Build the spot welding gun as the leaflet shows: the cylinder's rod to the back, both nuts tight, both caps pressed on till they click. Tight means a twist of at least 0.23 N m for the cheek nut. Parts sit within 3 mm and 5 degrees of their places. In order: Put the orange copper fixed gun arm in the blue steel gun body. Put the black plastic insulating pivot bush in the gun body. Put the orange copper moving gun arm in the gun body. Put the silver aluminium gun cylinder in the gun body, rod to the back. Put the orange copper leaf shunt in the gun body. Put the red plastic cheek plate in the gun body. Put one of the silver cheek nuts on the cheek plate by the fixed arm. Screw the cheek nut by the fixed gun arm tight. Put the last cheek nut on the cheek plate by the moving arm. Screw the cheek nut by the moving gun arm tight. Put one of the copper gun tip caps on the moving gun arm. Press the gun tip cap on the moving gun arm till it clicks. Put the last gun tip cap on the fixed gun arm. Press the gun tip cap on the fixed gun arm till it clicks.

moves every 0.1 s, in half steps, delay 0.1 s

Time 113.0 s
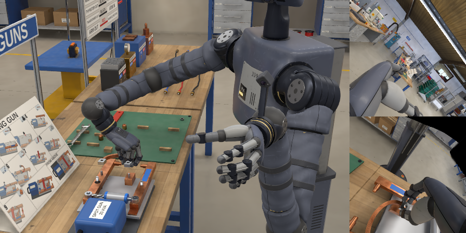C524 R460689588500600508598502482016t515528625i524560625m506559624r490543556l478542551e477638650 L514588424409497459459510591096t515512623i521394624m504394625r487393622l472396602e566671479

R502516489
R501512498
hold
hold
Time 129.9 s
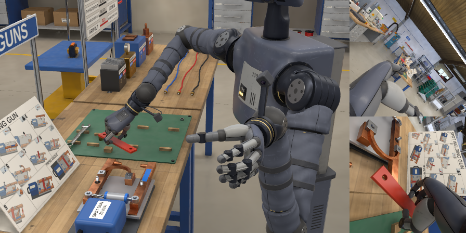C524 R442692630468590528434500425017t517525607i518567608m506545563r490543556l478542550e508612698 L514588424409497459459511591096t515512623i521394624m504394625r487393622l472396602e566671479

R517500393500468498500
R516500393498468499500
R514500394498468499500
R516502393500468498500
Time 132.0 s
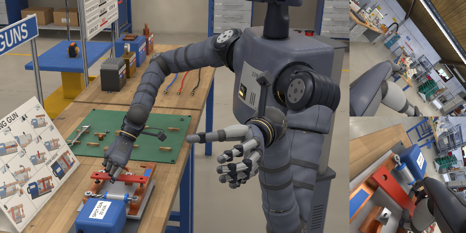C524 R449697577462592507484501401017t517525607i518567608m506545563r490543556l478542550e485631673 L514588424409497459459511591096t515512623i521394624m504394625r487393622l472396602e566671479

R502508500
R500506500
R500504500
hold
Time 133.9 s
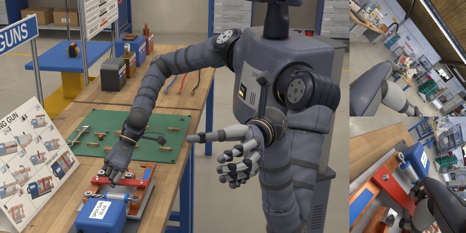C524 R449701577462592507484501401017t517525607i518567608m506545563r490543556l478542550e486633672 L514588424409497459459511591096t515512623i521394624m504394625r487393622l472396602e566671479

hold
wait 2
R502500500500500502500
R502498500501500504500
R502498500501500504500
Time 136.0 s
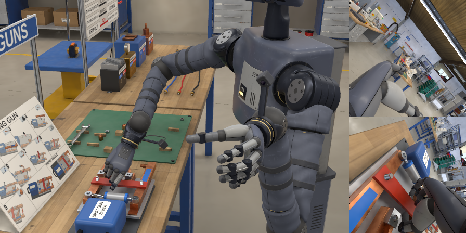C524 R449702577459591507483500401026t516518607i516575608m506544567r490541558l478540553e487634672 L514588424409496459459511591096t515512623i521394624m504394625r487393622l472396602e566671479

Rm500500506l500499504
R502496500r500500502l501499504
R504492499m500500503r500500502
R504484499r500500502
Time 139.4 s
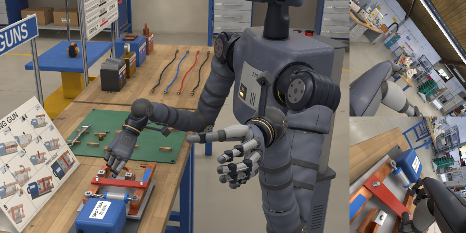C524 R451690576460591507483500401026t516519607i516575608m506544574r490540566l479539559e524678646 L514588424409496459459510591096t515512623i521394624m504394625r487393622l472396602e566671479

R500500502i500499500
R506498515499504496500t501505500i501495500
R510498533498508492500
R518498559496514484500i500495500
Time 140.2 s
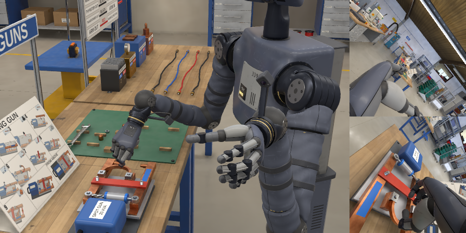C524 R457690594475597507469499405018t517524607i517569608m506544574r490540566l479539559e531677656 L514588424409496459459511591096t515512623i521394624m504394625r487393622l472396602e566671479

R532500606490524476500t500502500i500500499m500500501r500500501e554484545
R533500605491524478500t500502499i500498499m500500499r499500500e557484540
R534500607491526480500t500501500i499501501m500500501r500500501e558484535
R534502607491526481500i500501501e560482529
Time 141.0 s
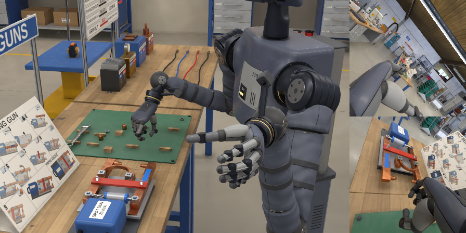C524 R474691642506600494433499425016t517525606i517568608m506543575r490540566l479539559e560669671 L514588424409496459459511591096t515512623i521394624m504394625r487393622l472396602e566671479

R535508605494524493500e548486505
R535510605497524495500
R535512605499526496500
R537512604500526498500
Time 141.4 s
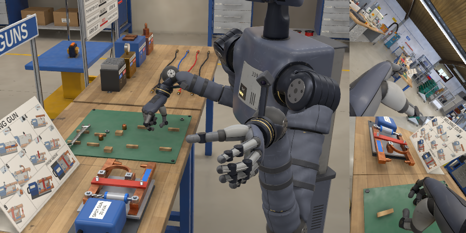C524 R481692662508599488422499437016t517525606i517568608m506543575r490540566l479539559e568666671 L514588424409496459459511591096t515512623i521394624m504394625r487393622l472396602e566671479

R537512604502526500500
R537512604504524501500
R537514602504524501500
R537514602507526502500
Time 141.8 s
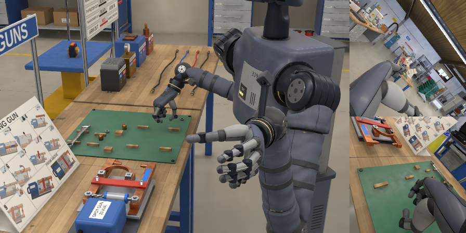C524 R489695684506599487411500454016t517525606i517568608m506544575r490540566l479539559e575663671 L514588424409496459459511591096t515512623i521394624m504394625r487393622l472396602e566671479

R535516603509526502500
R534518601511524502500
R534520601511524502500
R536520596513524503500
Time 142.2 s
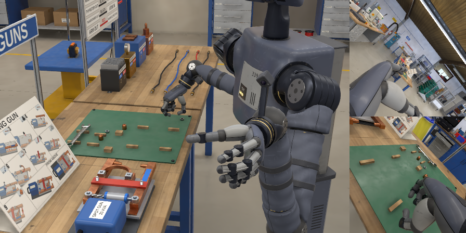C524 R497698707502600491404500471016t517525606i517568608m506543575r490540566l479539559e578661672 L514588424409496459459511591096t515512623i521394624m504394625r487393622l472396602e566671479

R531520587513522503500
R524516564509516502500
R514510542506510501500
R507506521504506499500
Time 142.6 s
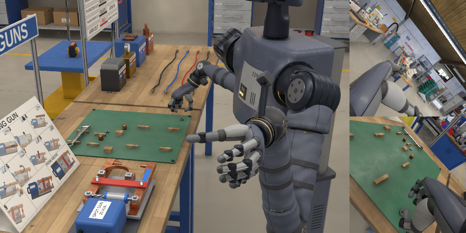C524 R504703726500600499401499487016t517525606i517568608m506543575r490540566l479539559e578660674 L514588424409496459459511591096t515512623i521394624m504394625r487393622l472396602e566671479

hold
hold
hold
R500504498
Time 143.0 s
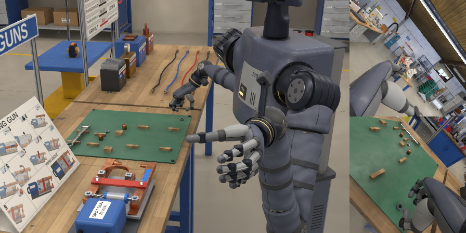C524 R505703728500600500401500489016t517525606i517568608m506543575r490540566l479539559e578660674 L514588424409496459459511591096t515512623i521394624m504394625r487393622l472396602e566671479

R500512500
R500520500
R498526499
R498530499
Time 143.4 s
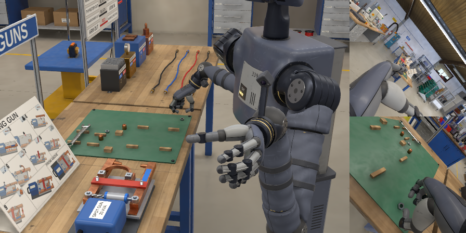C524 R505706728500600500401500489016t517525606i517568608m506543575r490540566l479539559e578661673 L514588424409496459459511591096t515512623i521394624m504394625r487393622l472396602e566671479

R500532500e487512491
R500528500e490512492
R500520500
R500514500
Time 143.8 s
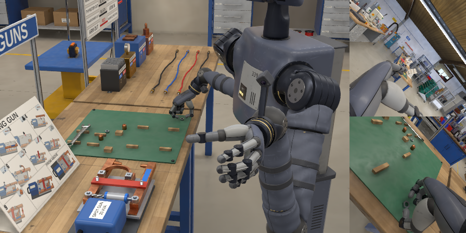C524 R504713728500600500401500489016t517525606i517568608m506543575r490540566l479539559e576663672 L514588424409496459459511591096t515512623i521394624m504394625r487393622l472396602e566671479

R500508500
R500504500
hold
R500500500500498500500t500505500i500495500
hold
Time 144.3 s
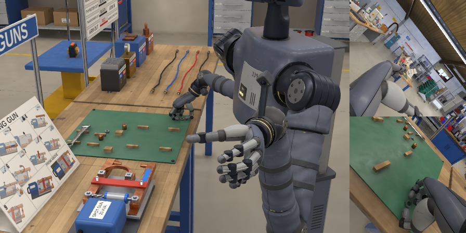C524 R504714728500600500401500489016t517525606i517568608m506543575r490540566l479539559e575663672 L514588424409496459459511591096t515512623i521394624m504394625r487393622l472396602e566671479

Ri500495500
Ri501495500
Ri501495500
Rt501502500i501495500
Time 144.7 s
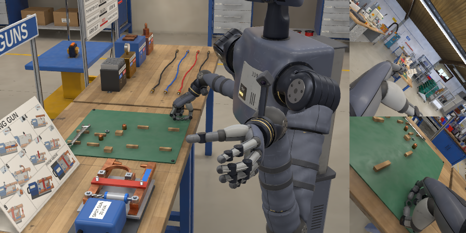C524 R504714728500600500401500488008t517530606i518563608m506543574r490540566l479539559e575663672 L514588424409496459459511591096t515512623i521394624m504394625r487393622l472396602e566671479

Ri499500500
Rt501501499i500499499m500500499r500500499
Rt500503498i500497498m500500497r500500497l500501498
Rt500504497i501494497l501500497
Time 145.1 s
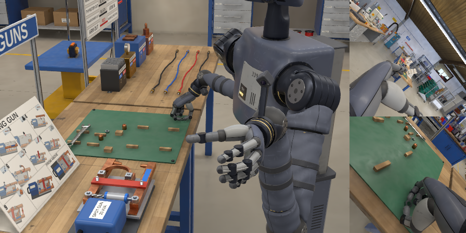C524 R504714728500600500401500488006t518531607i518561608m506544574r490540566l479539559e575663672 L514588424409496459459511591096t515512623i521394624m504394625r487393622l472396602e566671479

Rt500504498m500500497r500500497l501501497
Rt500505498i501493497m500500497r500500497l501501498
Rm500500497r500500497l501500498
Rm500500497r500500497l500500498
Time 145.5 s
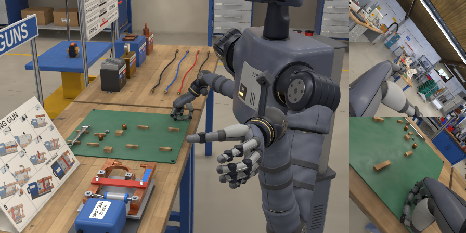C524 R504714728500600500401500488005t518532606i518560608m506544570r490540562l479540556e575663672 L514588424409496459459511591096t515512623i521394624m504394625r487393622l472396602e566671479

Rm500500497r500500497l500500498
R500498500
R500494500m500500497r500501497l500501498
R500488500
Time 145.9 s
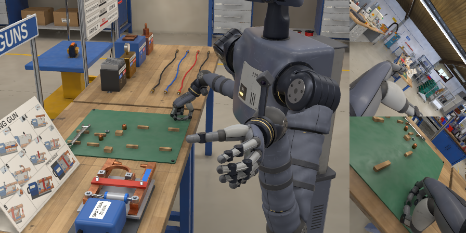C524 R504714728500600500401500488005t518532606i518560608m506544567r491540559l479540554e576663672 L514588424409496459459511591096t515512623i521394624m504394625r487393622l472396602e566671479

R500478500m500500497l500501498
R500470500m500501498r499501499
R500466500
R500466500
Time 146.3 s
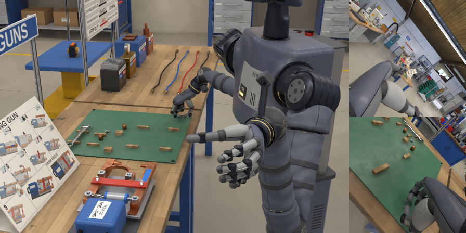C524 R504710728500600500401500488005t518532606i518560608m506544564r490541557l478541552e576662673 L514588424409496459459511591096t515512623i521394624m504394625r487393622l472396602e566671479

R500472500m500501499r500502499l500501499
R500480500
R500488500
hold
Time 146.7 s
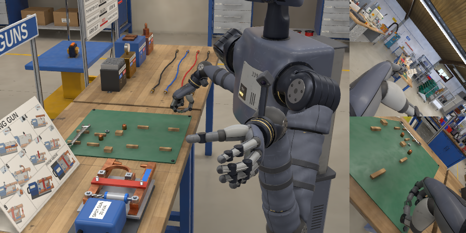C524 R504703728500600500401500488006t518532606i518560608m506545563r490543556l478542551e578660674 L514588424409496459459511591096t515512623i521394624m504394625r487393622l472396602e566671479

hold
hold
R496496484500496500500
R494492465500490500500
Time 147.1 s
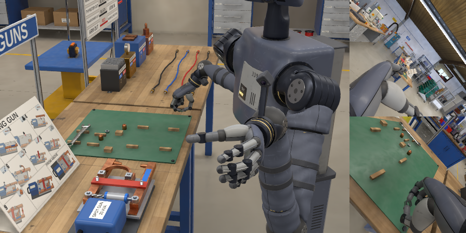C524 R504703728500600500401500488006t518532606i518560608m506545562r490543556l478542551e578660674 L514588424409496459459511591096t515512623i521394624m504394625r487393622l472396602e566671479

R489488437500484500500
R483482414500476500500
R480480398500472500500
R478480392500470500500
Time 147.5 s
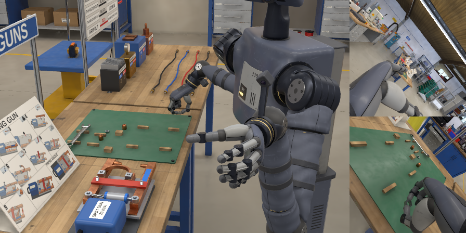C524 R501699710500600501404500471006t518532606i518560608m506545562r490543556l478542551e582662669 L514588424409496459459511591096t515512623i521394624m504394625r487393622l472396602e566671479

R478482392498470500500
R476482393498470500500e500510484
R478484390498470500500e496512484
R478486390498470500500t499504498e494510491
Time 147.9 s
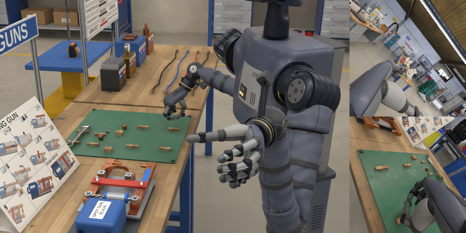C524 R496696689500600501412500453006t518532606i518560608m506545562r490543556l478542551e583663666 L514588424409496459459511591096t515512623i521394624m504394625r487393622l472396602e566671479

R478488390498470500500e489508497
R476490391498470500500e483510498
R476492391500468500500e475512500
R478494392500468500500e469514501
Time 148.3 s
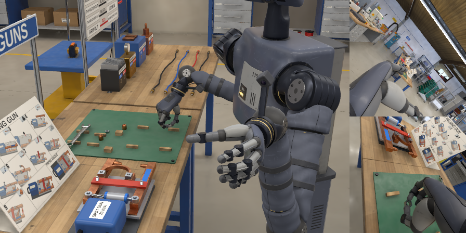C524 R490693662500600501427500432006t517532606i518560608m506545562r490543556l478542551e580666665 L514588424409496459459511591096t515512623i521394624m504394625r487393622l472396602e566671479

R478494392498470500500e463516501
R478496390498470500500e455518501
R478498390498470500500e445520501
R476498391498470500500e438522498
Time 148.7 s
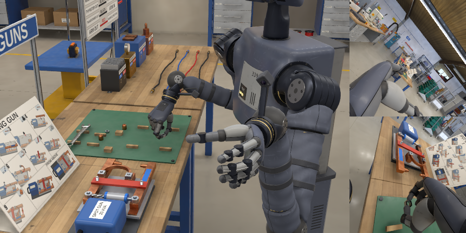C524 R486693641500600501442500419006t517532606i518560608m506545562r490543556l478542551e573668665 L514588424409496459459511591096t515512623i521394624m504394625r487393622l472396602e566671479

R476498391498470500500e430522492
R478500390500470500500e425522487
R478500390500470500500e419524478
R478500390498470500500e414522469
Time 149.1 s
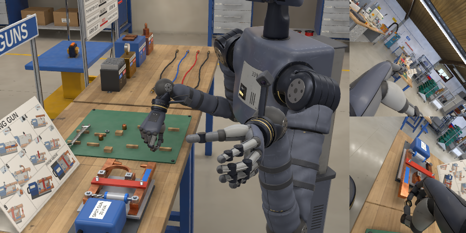C524 R481693617500600501462501408006t517532606i518560608m506545562r490543556l478542551e558673664 L514588424409497459459511591096t515512623i521394624m504394625r487393622l472396602e566671479

R478500390498470500500e414520461
R478500390498470500500e414518451
R478502390498470500500e416514442
R476504393498470500500t499504498i501492496e421508437
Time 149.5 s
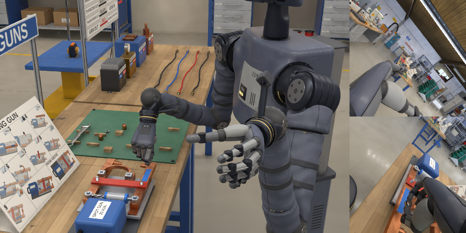C524 R476693593500600500484500401006t517532606i518560608m506545562r490543556l478542551e539678656 L514588424409497459459511591096t515512623i521394624m504394625r487393622l472396602e566671479

R479506404498474500500e436504437
R485506421498478500500
R492508449498486500500
R494508475498494500500
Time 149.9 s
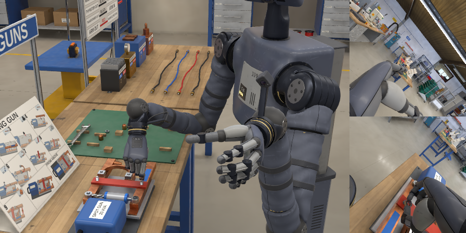C524 R472694574500600500503500400006t516532606i518560608m506545562r490543556l478542551e524679643 L514588424409497459459511591096t515512623i521394624m504394625r487393622l472396602e566671479

hold
hold
hold
hold
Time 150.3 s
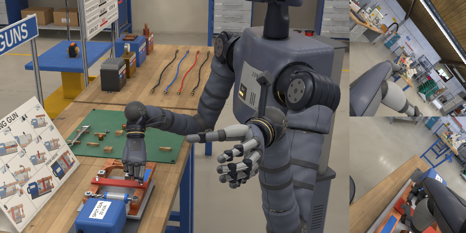C524 R471695573500600500504500400006t516532606i518560608m506545562r490543556l478542551e523679641 L514588424409496459459511591096t515512623i521394624m504394625r487393622l472396602e566671479

R502502500
R502504501
R500506502
R500508502
R500510502
